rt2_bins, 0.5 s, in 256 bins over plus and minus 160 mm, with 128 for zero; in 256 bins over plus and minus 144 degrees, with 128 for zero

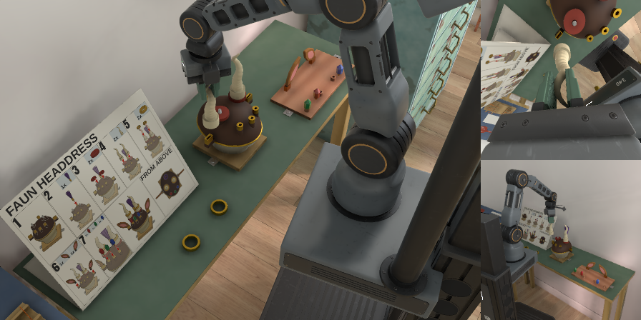R 445 -54 287, 0 0 -100, -76 -65 0, 18. Base. Camera 32 754 1152, 24 -58 -78, -92 -38 0

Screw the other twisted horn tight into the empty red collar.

0 130 85 131 128 128 143 254 128 128 128
